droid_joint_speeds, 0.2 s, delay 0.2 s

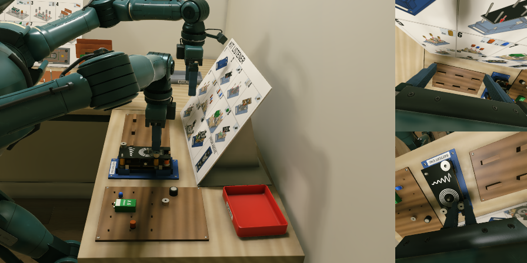R joints 111 -2 -108 81 -66 76 83, 427 82 63, 0 0 -100, 11 99 0, 14. L joints 112 44 -101 80 105 -98 35, 524 273 155, 0 0 -100, 0 -100 0, 110. Torso joints 284. Base. Camera 409 -849 584, 12 88 -46, 99 -9 7

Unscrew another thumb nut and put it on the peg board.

[-0.18, 0.02, 0.22, -0.04, -0.22, 0.22, -2.17, 0.91, 0.00, 0.00, 0.00, 0.00, 0.00, 0.00, 0.00, 0.00, 0.000, 0.000, 0.000, 0.00]
